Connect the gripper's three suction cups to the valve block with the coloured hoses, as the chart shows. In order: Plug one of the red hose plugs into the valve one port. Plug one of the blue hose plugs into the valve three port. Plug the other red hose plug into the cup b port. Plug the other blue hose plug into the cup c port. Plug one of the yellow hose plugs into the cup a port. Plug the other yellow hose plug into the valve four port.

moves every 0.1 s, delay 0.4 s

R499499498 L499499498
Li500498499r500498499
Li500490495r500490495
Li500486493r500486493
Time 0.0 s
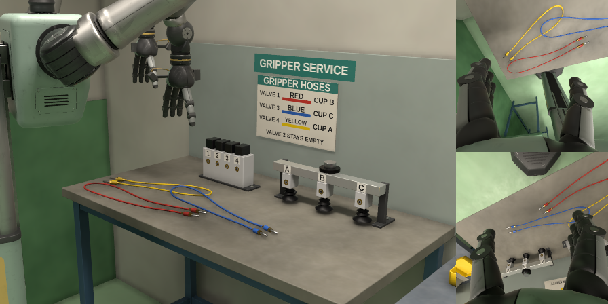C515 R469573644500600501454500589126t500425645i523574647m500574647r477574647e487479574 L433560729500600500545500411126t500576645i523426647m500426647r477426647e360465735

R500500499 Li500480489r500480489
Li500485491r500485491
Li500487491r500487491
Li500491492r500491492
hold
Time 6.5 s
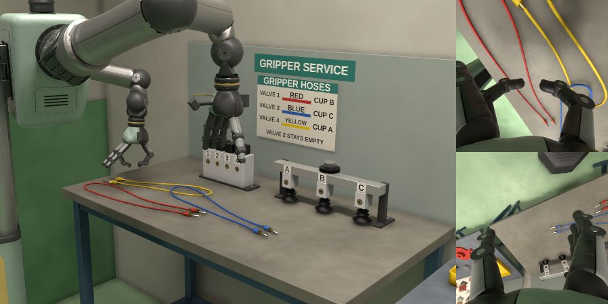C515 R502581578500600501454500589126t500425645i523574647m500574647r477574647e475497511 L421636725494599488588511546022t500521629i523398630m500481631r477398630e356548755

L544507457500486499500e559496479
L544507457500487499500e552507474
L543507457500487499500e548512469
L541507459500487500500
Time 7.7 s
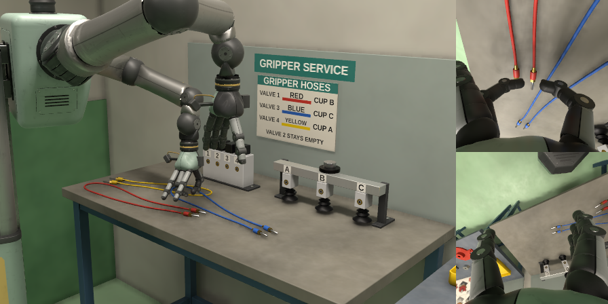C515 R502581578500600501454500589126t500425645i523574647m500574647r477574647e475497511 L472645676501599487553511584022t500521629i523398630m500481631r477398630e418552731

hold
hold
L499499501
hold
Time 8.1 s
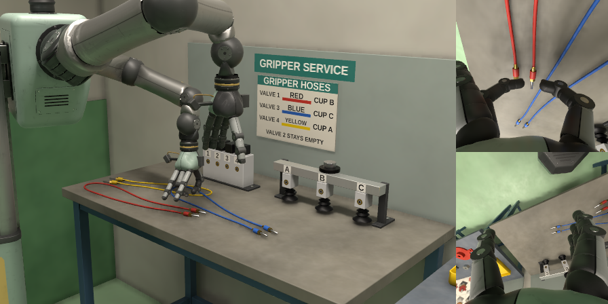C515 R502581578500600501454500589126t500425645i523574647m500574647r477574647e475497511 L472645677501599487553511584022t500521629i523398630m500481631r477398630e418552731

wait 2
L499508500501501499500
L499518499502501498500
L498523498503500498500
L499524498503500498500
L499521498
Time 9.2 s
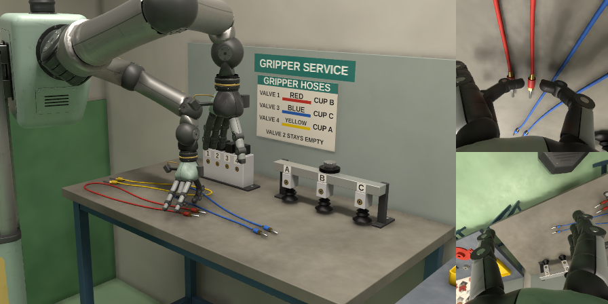C515 R502581578500600501454500589126t500425645i523574647m500574647r477574647e475497511 L472655676504599491554506584022t500521629i523398630m500481631r477398630e418556728

Lt500496500m500504501
Lt500496500m500504501
hold
Lt500496500m500503501
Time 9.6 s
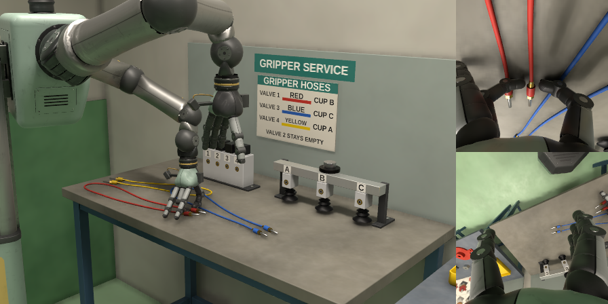C515 R502581578501600501454500589126t500425645i523574647m500574647r477574647e475497511 L472658676505599490554506584018t500519629i523398630m500483630r477398630e418558727

Lt500501500m500504501
Lm500505500
L496505497m500505500
Lm500505500
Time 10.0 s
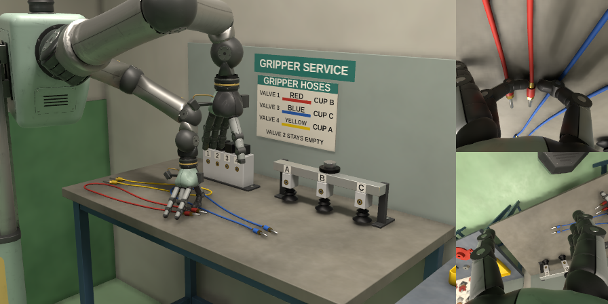C515 R502581578500600501454500589126t500425645i523574647m500574647r477574647e475497511 L473659677505599490554505584011t500517629i523398630m500488630r477398630e418559727

L497504499m500504500
L497499499t500497501m500503499
L497494499t500492498i500502502m500509494r500502502
L497487499t500486494i500505505m500516488r500506505
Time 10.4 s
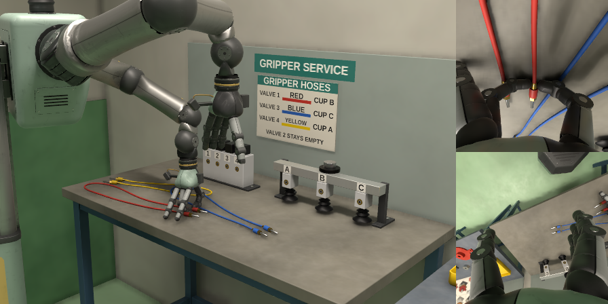C515 R502581578500600501454500589126t500425645i523574647m500574647r477574647e475497511 L473659676506600492553504584007t500518628i523398630m500492630r477398630e418559727

L498480500i500508507r500508507
L499476500t500492497i500507506m500511494r500507506
L499477501t500494498i500506505m500509496r500506505
L498486501i500506504r500506504
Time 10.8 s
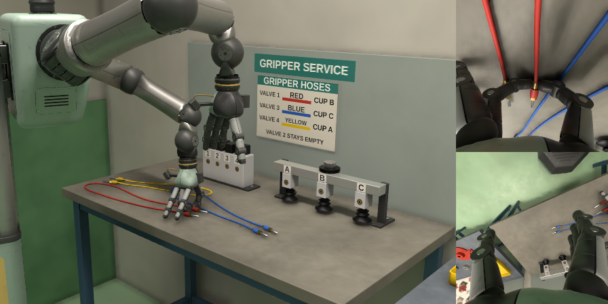C515 R503581578500600501454500589126t500425645i523574647m500574647r477574647e475497511 L472658676505600491554505584004t500517628i523398630m500495630r477398630e418558727

L499495500500500500500
Lt500493497i500503502m500510494r500503502
Li500505503r500505503
L498498502500499500500t500492496m500512493
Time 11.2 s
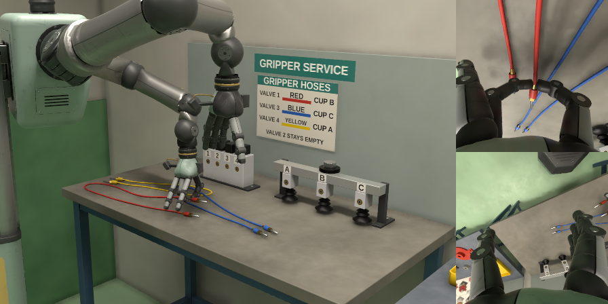C515 R502581578500600501454500589126t500425645i523574647m500574647r477574647e475497511 L472649676505599491554505584002t500515629i523406636m500495630r477406636e418554729

L497492510500494500500t500491495m500514491r500503502
L495485520500487500500t500490495i500503501r500503501
L493482530499481501500i500503501e486483520
L492483537499477501500i500503501e484478522
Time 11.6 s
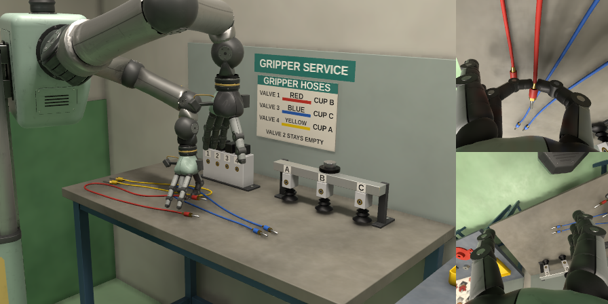C515 R502581578500600501454500589126t500425645i523574647m500574647r477574647e475497511 L472648676505599491554505584003t500515629i523411640m500495631r477411640e418554730

L493486540499475501500t500490494i500504502m500516490r500504502e480485521
L492490539498475501500i500505502r500505502e478493518
L492494539499475501500t500491495m500515491
L492497539499475501500r500503501
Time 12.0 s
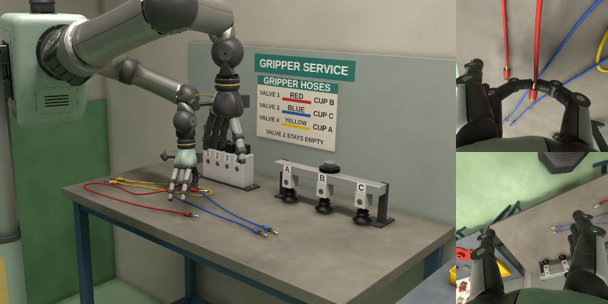C515 R502581578500600501454499589126t500425645i523574647m500574647r477574647e475497511 L471643684506599491538506592002t500515629i523417643m500495631r477416643e414550735

L492500539499474501500
L492500539499475500500
L491499539499475500500
L491498540499475500500
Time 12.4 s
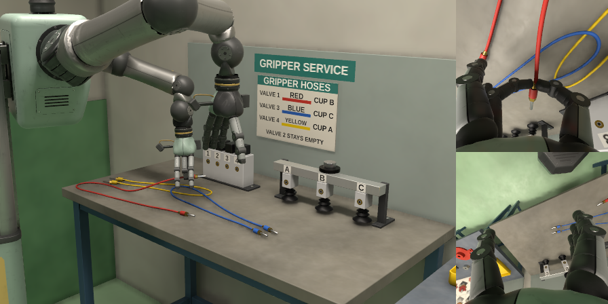C515 R502581578500600501454500589126t500425645i523574647m500574647r477574647e475498511 L468638701508599492500508600002t500515629i523422645m500495631r477421645e404545744

L492497539499475500500
L495497539499476500500
L502502536499482500500
L509508532499488499500
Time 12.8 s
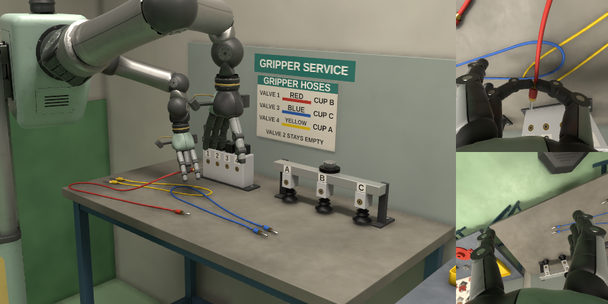C515 R502581578500600501454500589126t500425645i523574647m500574647r477574647e475498511 L465638719510599493462510592002t500515629i523422645m500495631r477422645e393545749

L512511523500494499500
L511510515t500489494m500516489
L506506506t500490494m500515490
L501501501
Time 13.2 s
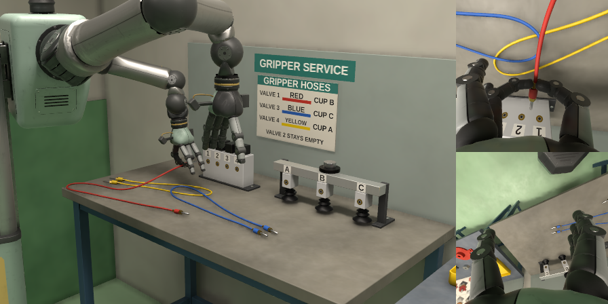C515 R502581578500600501454500589126t500425645i523574647m500574647r477574647e475498511 L463638736512599495433512573002t500515629i523422645m500495631r477422645e387545752

hold
hold
L503499507
L507499514e514497496
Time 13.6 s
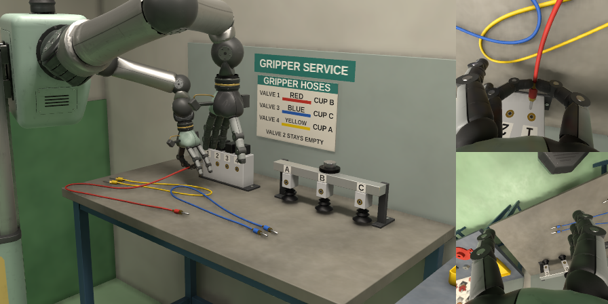C515 R502581578500600501454500589126t500425645i523574647m500574647r477574647e475498511 L468642743512599495429512570002t500515629i523422645m500495631r477422645e390546750

L510500515e516495495
L511500513500500500500e516500493
L508501510e514501494
L506501506e511499495
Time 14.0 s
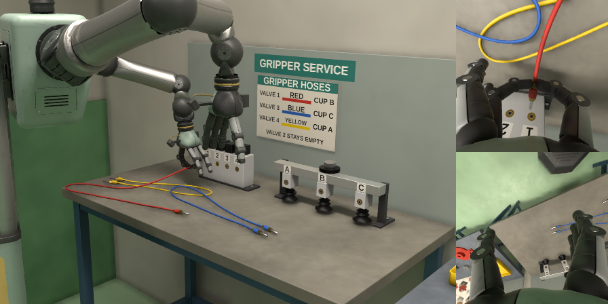C515 R502581578500600501454500589126t500425645i523574647m500574647r477574647e475498511 L469642745513599496429512570002t500515629i523422645m500495631r477422645e391546750

L505496503e509500496
L506492503t500489494m500516489
L508494506t500488493m500519487
L511496510t500486491m500521484
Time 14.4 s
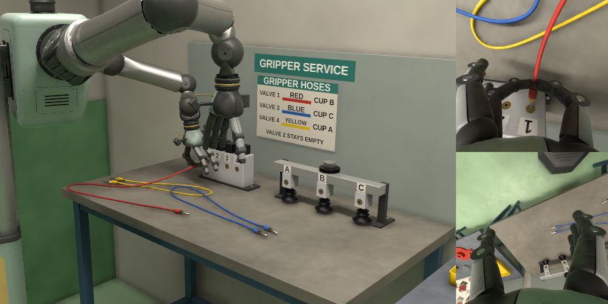C515 R502581578500600501454500589126t500425645i523574647m500574647r477574647e475497511 L474643751512599495429512570002t500515629i523422645m500495631r477422645e396545748

L512498512t500484490m500523482
L514498514t500483488m500525479
L517497518t500481487m500527477
L515498516
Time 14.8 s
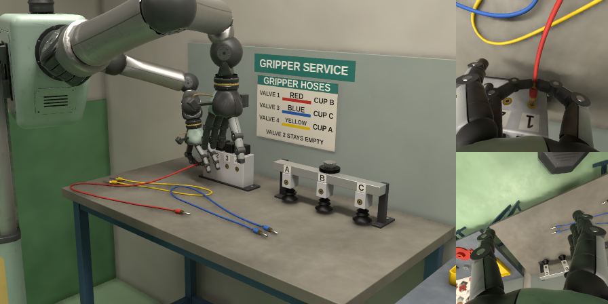C515 R502581578501600501454500589126t500425645i523574647m500574647r477574647e475498511 L476642752512599495429512570002t500515629i523422645m500495631r477422645e399545747

L514497516
hold
L514497515
hold
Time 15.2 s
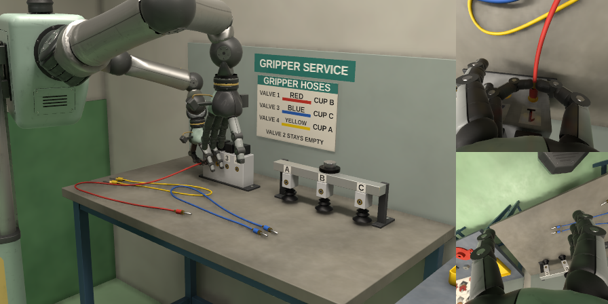C515 R502581577501600501454499589126t500425645i523574647m500574647r477574647e475497511 L478642755511599494429511570001t500514629i523422645m500495630r477422645e405545743

L513497514
L505497506
L498497498
L497498496
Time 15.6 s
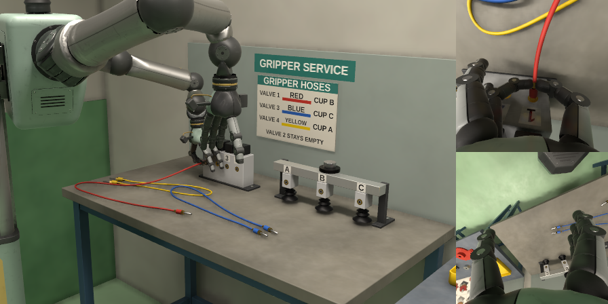C515 R501581577501600501454499589126t500425645i523574647m500574647r477574647e475497511 L478642755511599495429511570001t500514629i523422645m500495630r477422645e406545743

L497498497
hold
hold
Lt500485490i500501501m500524482r500502501
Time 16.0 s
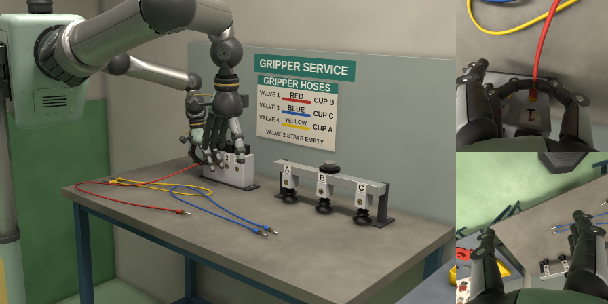C515 R502581578500600501454500589126t500425645i523574647m500574647r477574647e476497512 L478642754512599496429512569001t500514629i523422645m500495630r477422645e402545745

Lm500523483r500501501
L498499498t500482488m500526478
L499499498m500527477
L499499498500501500500t500483489i500497498m500525480r500497499
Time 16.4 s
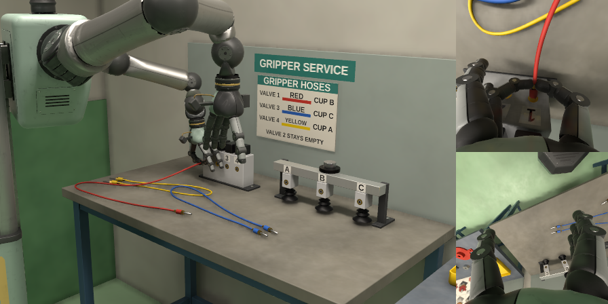C515 R502581578500600501454500589126t500425645i523574647m500574647r477574647e475498511 L478641754513599496429512569001t500514629i523422645m500495630r477422645e401545746

Lt500491494i500487493m500511490r500488493
Lt500501499i500483490m500494498r500486492
Lt500505501i500482489m500488500r500480486
Li500485489m500488500r500484489
